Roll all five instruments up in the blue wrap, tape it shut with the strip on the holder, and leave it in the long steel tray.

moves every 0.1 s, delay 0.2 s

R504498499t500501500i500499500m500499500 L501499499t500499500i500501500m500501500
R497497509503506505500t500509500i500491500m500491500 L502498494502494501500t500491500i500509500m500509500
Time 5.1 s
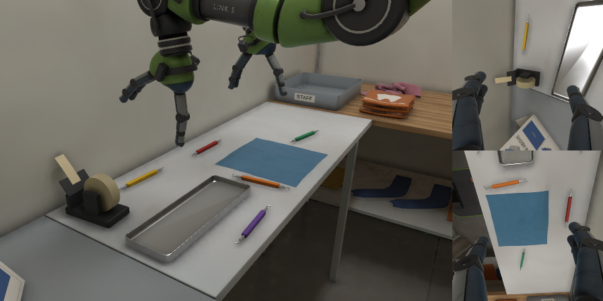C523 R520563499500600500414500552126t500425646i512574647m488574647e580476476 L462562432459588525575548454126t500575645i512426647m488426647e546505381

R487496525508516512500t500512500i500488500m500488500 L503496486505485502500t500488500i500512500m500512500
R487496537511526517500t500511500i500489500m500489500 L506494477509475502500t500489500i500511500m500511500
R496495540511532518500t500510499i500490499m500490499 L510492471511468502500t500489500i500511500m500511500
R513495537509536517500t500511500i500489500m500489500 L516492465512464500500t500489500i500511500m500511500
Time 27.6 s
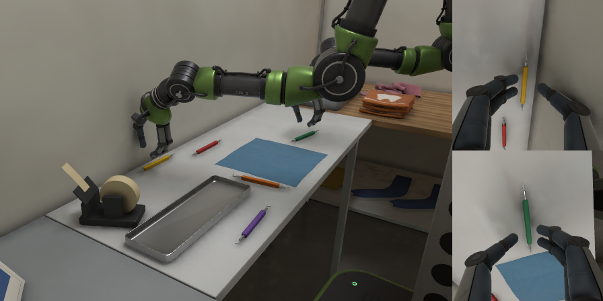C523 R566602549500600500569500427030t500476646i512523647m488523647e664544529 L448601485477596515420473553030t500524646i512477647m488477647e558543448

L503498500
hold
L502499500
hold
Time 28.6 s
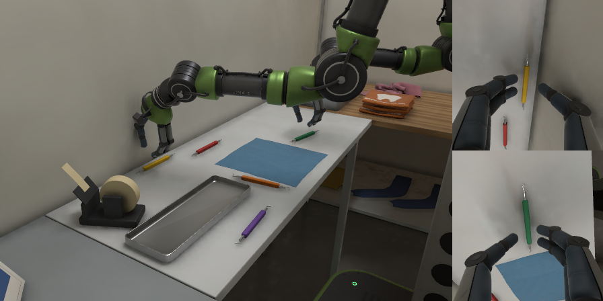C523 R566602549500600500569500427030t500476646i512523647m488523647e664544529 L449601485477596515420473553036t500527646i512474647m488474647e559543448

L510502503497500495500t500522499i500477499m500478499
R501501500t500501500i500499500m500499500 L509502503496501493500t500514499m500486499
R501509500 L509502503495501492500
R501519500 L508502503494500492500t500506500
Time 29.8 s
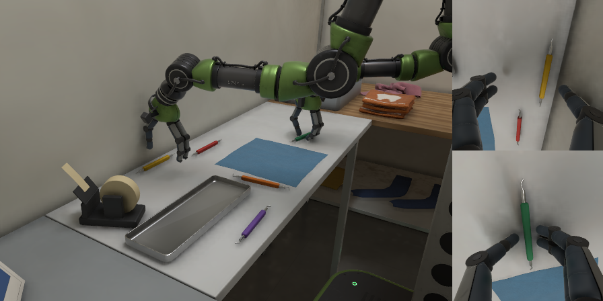C523 R566614549500600500569501427028t500477645i512522646m488522646e663544529 L458604488498600501417498556101t500560645i512442646m488443646e556542451

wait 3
L500499500
Rt500499501i500501501m500501501 L499499501
hold
hold
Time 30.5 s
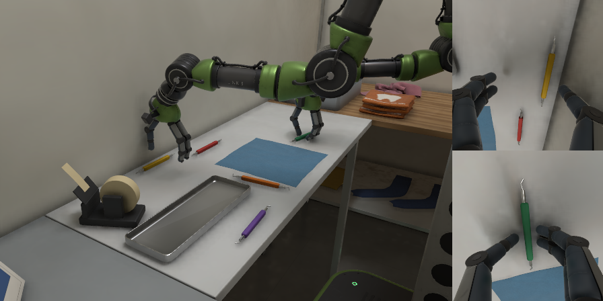C523 R566614549500600500569501427028t500477645i512522646m488522646e663544529 L459605488500600501417499556100t500560645i512442646m488443646e555542451

hold
hold
R502503499t500498501 L501503500
R502500499t500503501i500497501m500497501 L501507499
R502499499t500505500i500495500m500495500 L502510499499500500500
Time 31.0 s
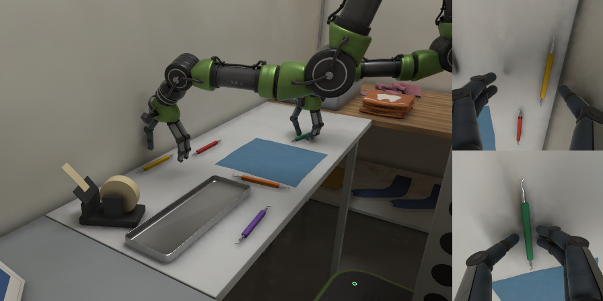C523 R566614549500600500569501427028t500478645i512522646m488522646e663544529 L458605488500600501417499556100t500560645i512442646m488443646e555542451

Rt500506500i500495500m500495500 L502511499
Rt500507499i500494499m500494499 L502510500
Rt500506500i500494500m500494500 L502511500
R501499500t500506500i500495500m500495500 L501511500
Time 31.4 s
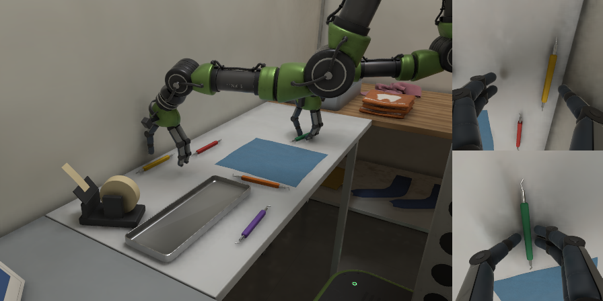C523 R566614549500600500569500427019t500482646i512518647m488518647e663544529 L459608488500600500417500556100t500560645i512442646m488443646e555542451

Rt500505500i500495500m500495500 L501511500
Rt500501500i500495500m500498500 L501510499
R500498500t500503499i500498499m500498499 L501508499
R501490500t500506497i500496498m500495498
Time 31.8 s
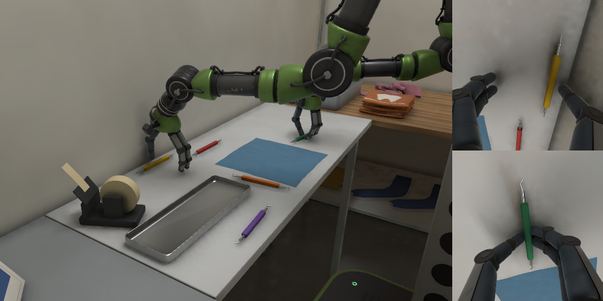C523 R566614549500600500569500427009t500487646i512513647m488513647e663544529 L459612488500600500417500556100t500560645i512442646m488443646e554541451

R501482500t500510495i500494497m500493497
R501474500
R501473500i500493497m500493497 L501499500
R501480500t500508497
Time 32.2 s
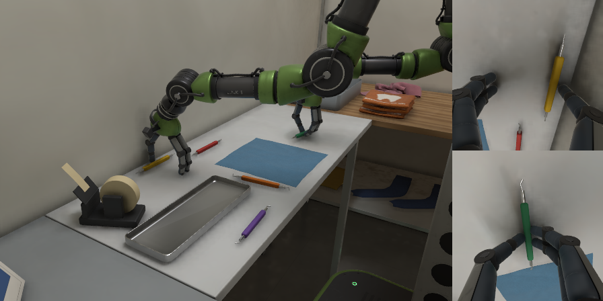C523 R566609549500600500569500427007t500489645i512513647m488513647e664544529 L459614488500600500417500556100t500560645i512442646m488443646e554541451

hold
hold
hold
R501498498499508508500 Lt500496500i500505500m500505500
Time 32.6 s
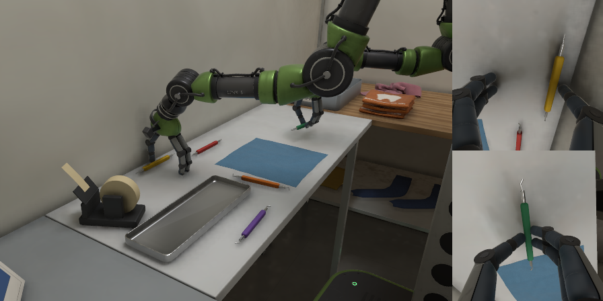C523 R566604549500600500569500427007t500488645i512512646m488513646e664544529 L459614488500600500417500556100t500560645i512442646m488443646e554541452

R501497497498516517500 Lt500495500m500506500
R501497496498521524500 Lt500495500i500506500
R501497496498524525500 Lt500495500i500506500m500506500
R499496495495530520500 Lt500495500i500506500m500506500
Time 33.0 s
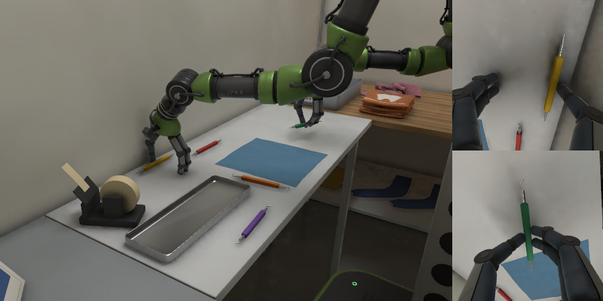C523 R565603548484599500556509418007t500488645i512512646m488513646e670542529 L459614488500600500417500556091t500556645i512446646m488447646e554541452

R497495494491537515500 Lt500495500i500506500m500506500
R496494495487542511500 Lt500495500i500506500m500506500
R496495495486543508500 L499500499t500495500i500505500m500506500
R497495495485543507500 Lt500495500i500505500m500505500
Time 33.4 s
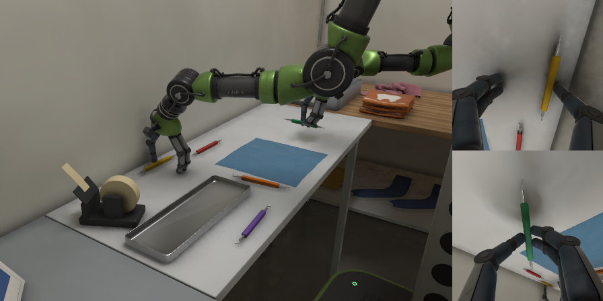C523 R564602546464593502516509402007t500488645i512512646m488513646e673542532 L459614488500600500417500556080t500550645i512453646m488454646e554541452

R497496494484543506500 Lt500495500i500505500m500505500
R498496495483543506500 Lt500495500i500505500m500505500
R497496495482542505500 Lt500495500i500505500m500505500
R497496496482541505500 Lt500495500i500505500m500505500
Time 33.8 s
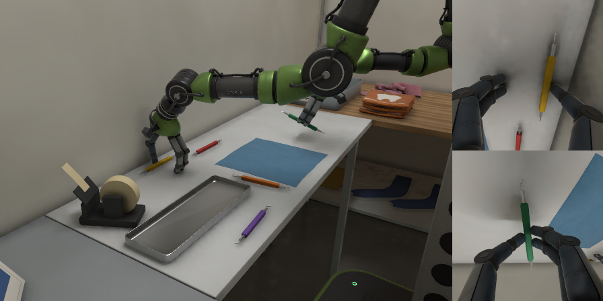C523 R563600545458591505464489407007t500488645i512512646m488513646e666543532 L458614488500600500417500556068t500545645i512459646m488460646e554541452

R497496496481541505500 Lt500495500i500505500m500505500
R497497496481541505500 L500499501t500495500i500505500m500505500
R498498496480540505500 Lt500495500i500505500m500505500
R497498495480539506500 L500499501t500495500i500505500m500505500
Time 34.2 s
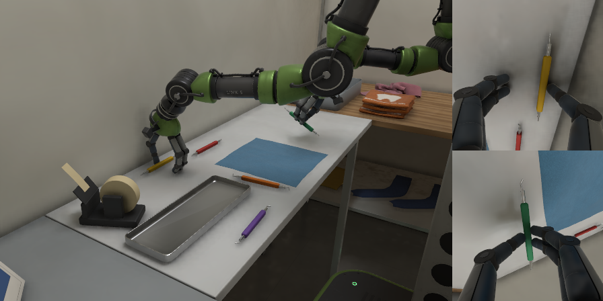C523 R562599543455589507430470436007t500488645i512512646m488513646e661544531 L458614488500600500417500556059t500540645i512463646m488464646e554541452

R498498495479538506500 Lt500495500i500505500m500505500
R498498496478538506500 L500499500t500495500i500505500m500505500
R497499496477538505500 L500499500t500495500i500505500m500505500
R497500496477537504500 Lt500495500i500505500m500505500
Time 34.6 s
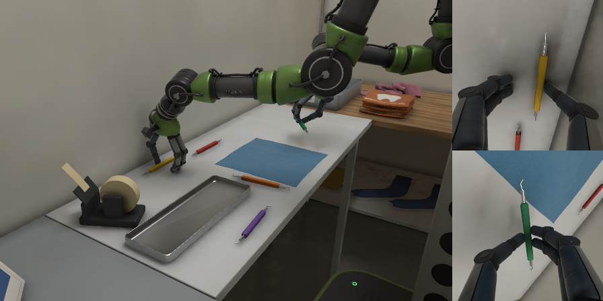C523 R560599542452588507413454485007t500488645i512512646m488513646e658545530 L458614488500600500417500556048t500534645i512469646m488470646e553541452

R497500496477536502500 L500499501t500495500i500505500m500504500
R497500496476536499500 L500499501t500495500i500505500m500504500
R496500496475537496500 L500499501t500495500i500505500m500504500
R496501496474537492500 L500500500t500495500i500505500m500504500
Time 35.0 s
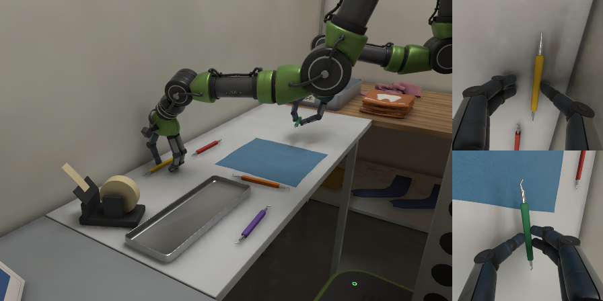C523 R559599540452588504422455543007t500488645i512512646m488513646e656545529 L458614488500600500417500556035t500528645i512475646m488476646e553541452

R496502496473537490500 L499500500t500495500i500505500m500504500
R496502496474537491500t500507497i500493497m500493497 Lt500495500i500505500m500504500
R497503496475538494500 L500499501t500495500i500505500m500504500
R498503496476539496500 Lt500495500i500505500m500504500
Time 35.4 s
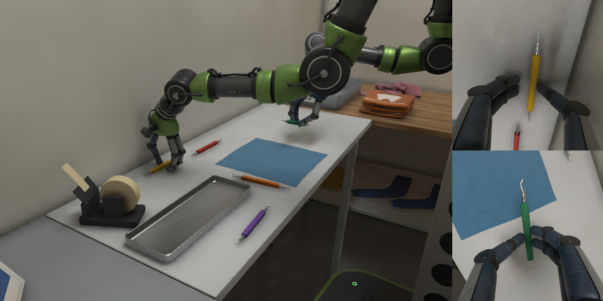C523 R557600539462592495449483584007t500488645i512512646m488512646e651545529 L457614489500600500417500556025t500522645i512481646m488480646e552541452

R498503495477540498500 L501499501t500495500i500505500m500504500
R497504495477540499500 Lt500495500i500505500m500504500
R497504495478539499500 L500499500t500495500i500505500m500504500
R496504496480535492500 Lt500495500i500505500m500504500
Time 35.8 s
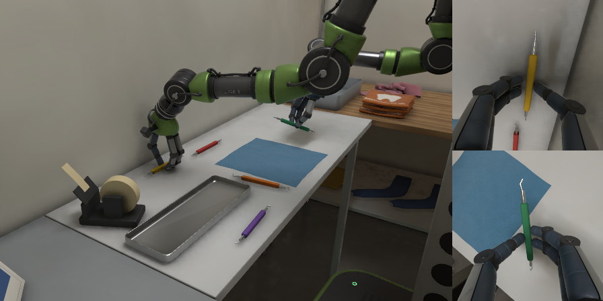C523 R556601537462592488488508599007t500488645i512512646m488512646e654545528 L457614489500600500417500556016t500518645i512486646m488484646e552541452

R496503496481529483500 Lt500495500i500505500m500504500
R495502497481524477500 Lt500501500i500500499m500504500
R495502497482521476500 Lt500497498i500503498m500501499
R497501498488514483500 Lt500493497i500505498m500503498
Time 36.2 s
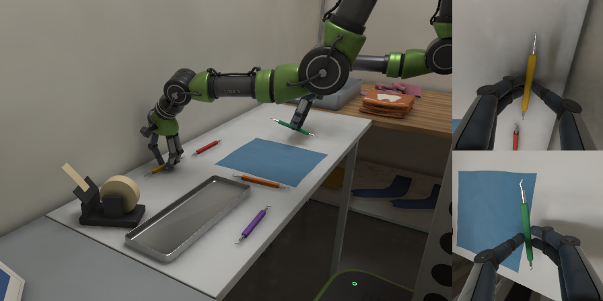C523 R554602535471593478536531588007t500488645i512512646m488512646e655545527 L457614489500600500417500556009t500514646i512489647m488487647e552541452

R499500499494507492500 Lt500489496i500507498m500505498
R502499499 Lt500491497
Li500508497m500506498
hold
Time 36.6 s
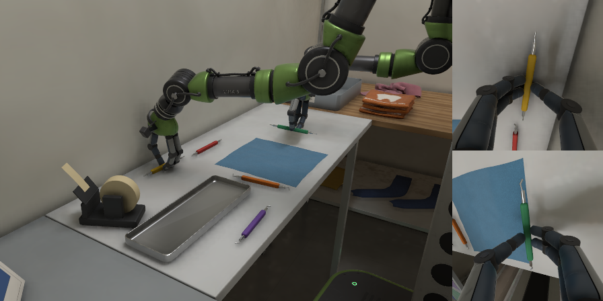C523 R553603535482594471551534579007t500488645i512512646m488512646e651545529 L457614489500600500417500556007t500513645i512489647m488487646e552541452

hold
hold
L502487499
L506475498500501500500
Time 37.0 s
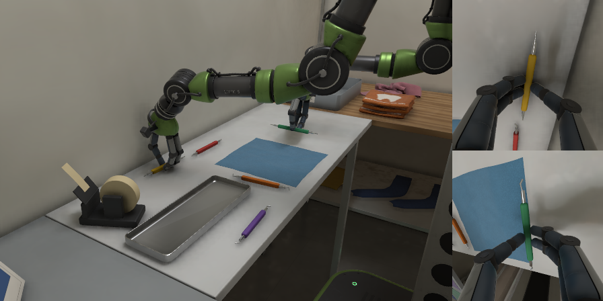C523 R554603535481594471551534579007t500488645i512512646m488512646e651545529 L457614489500600500417500556007t500513645i512489647m488488646e552541452

L519464500500504500500
L534462503500509500500
L551473509500520500500
L562486514500531500500
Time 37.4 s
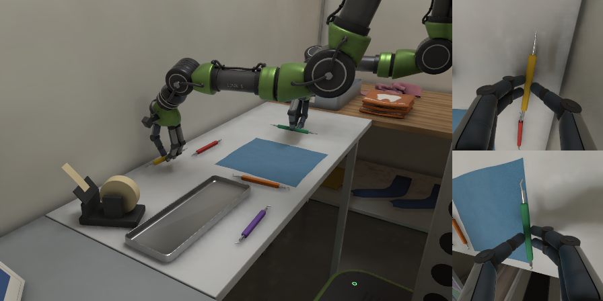C523 R553603535481594471551534579007t500488645i512512646m488512646e651545529 L462604489500600500420500559007t500513645i512489647m488488646e558542450

L565497517500539499500
L562501516500543499500
L557502515500544499500
L555502514500544499500
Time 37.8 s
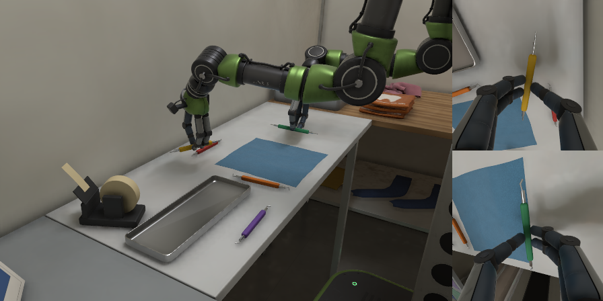C523 R554603535481594471551534579007t500488645i512512646m488512646e651545529 L481601493499600500445500583007t500513645i512489647m488488646e570545447

L554502515500544499500
L555502515501544499500
L558502516501544499500
L562503516500543499500
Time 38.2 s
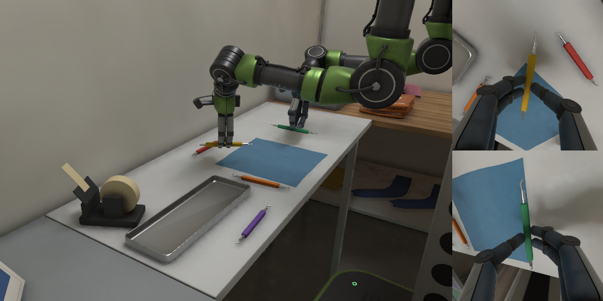C523 R554603535481594471551534579007t500488645i512512646m488512646e651545529 L500601498499600499495501600007t500513645i512489647m488488646e578545444

L565505517500539499500
L566509517500532499500
L558513514500520499500
L546515510
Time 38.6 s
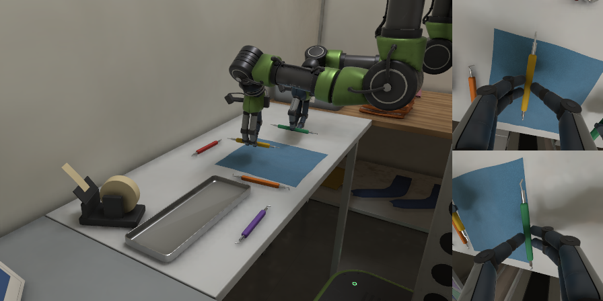C523 R554603535481594471551534579007t500488645i512512646m488512646e651545529 L521603504499600499543501590007t500513645i512489647m488488646e584545440

L528512506501503499500
hold
hold
hold
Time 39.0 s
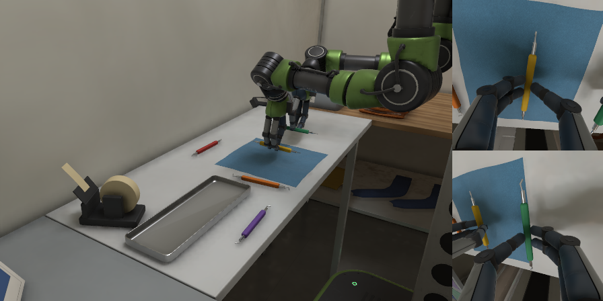C523 R554603535481594471551534579007t500488645i512512646m488512646e651545529 L536607508499600500555501584007t500513645i512489647m488488646e589544434

hold
L502506501500498499500
L502512503500497500500
L503516504500496500500
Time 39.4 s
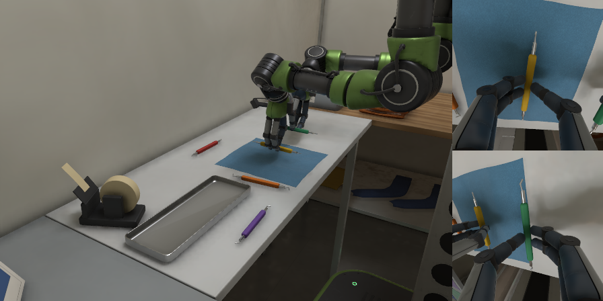C523 R554603535481594471551534579007t500488645i512512646m488512646e651545529 L536608508500600500554500584007t500513645i512489647m488488646e589544434

L502516503t500495498i500506498m500505498
L502511502500498500500t500498499i500502499m500502499
Lt500501500i500499500m500499500
L501500500t500502500i500498500m500497500
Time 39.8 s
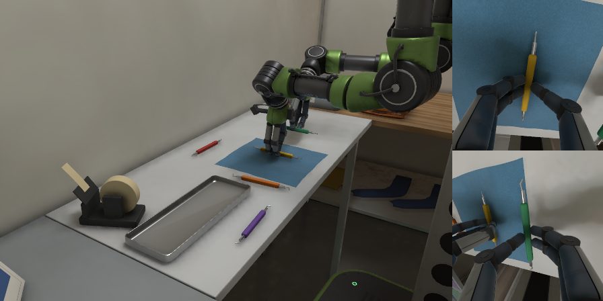C523 R554603535481594471551534579007t500488645i512512646m488512646e651545529 L537613509500600500551500586007t500513645i512489647m488488646e589544434

Lt500503500i500497500m500496500
Lt500504500i500496500m500496500
Lt500504500i500494500
Lm500498500
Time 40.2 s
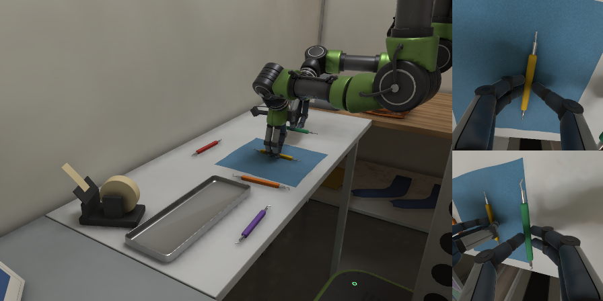C523 R554603535481594471551534579007t500488645i512512646m488512646e651545529 L537614509500600500551500586013t500516645i512486647m488485646e589544434

Li500497500
Lt500501500m500499500
hold
Rt500507498i500492497
L500497500
L500486500
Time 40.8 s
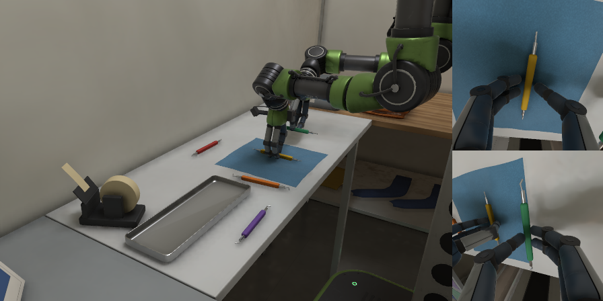C523 R554603535481594471551534579007t500488645i512512646m488512646e651545529 L537614509500600500551500586021t500519645i512481647m488482646e589544434

R499500498 L499474497500499500500t500504500i500496500m500496500
R493501489 L495467483500496500500t500505500m500495500
R485503477 L489468467500491499500t500504500
R477505463 L480478449499481498500
